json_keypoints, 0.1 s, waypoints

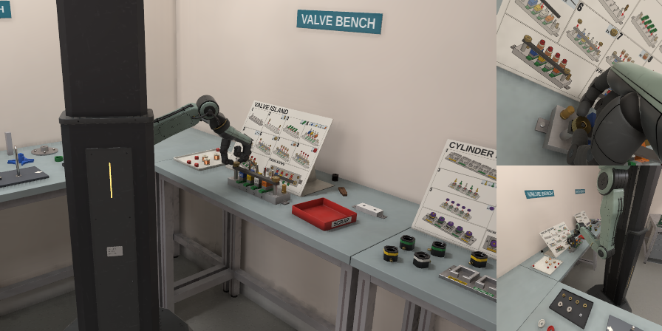R 126 -436 79, 0 0 -100, 26 -97 0, 9, tips 19 36 128, 26 75 131, 8 54 76, -13 51 67. Base. Camera -1639 -73 666, 93 -22 -31, -22 -98 3
{"arm": {"points": [126.0, -435.6, 198.9, 122.6, -421.8, 78.8, 130.3, -450.1, 78.9], "thumb": [18.7, 36.1, 128.4], "index": [25.9, 75.5, 131.3], "middle": [8.3, 53.7, 75.8], "ring": [-13.4, 51.4, 67.4]}, "base": [0.0, 0.0, 0.000]}

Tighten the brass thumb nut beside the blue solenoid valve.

{"arm": {"points": [122.0, -436.3, 196.8, 119.6, -427.0, 76.8, 124.6, -446.3, 76.8], "thumb": [27.2, 53.3, 120.2], "index": [27.7, 57.1, 121.0], "middle": [8.3, 52.9, 76.4], "ring": [-13.4, 50.6, 67.9]}, "base": [-0.1, 0.0, 0.000]}
